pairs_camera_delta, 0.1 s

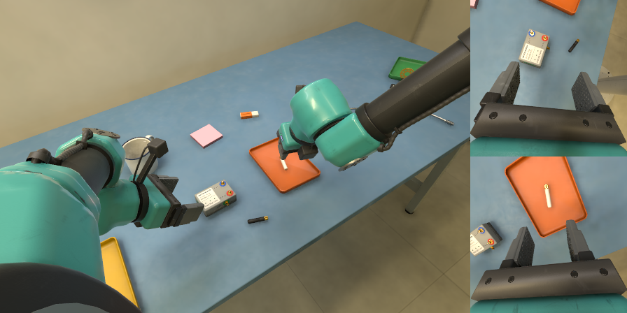R 141 -18 656, -2 34 94, 98 -17 8, 50. L -107 84 557, 60 7 80, 66 52 -54, 80. Camera 599, -6 -69 -73

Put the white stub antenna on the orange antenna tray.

done
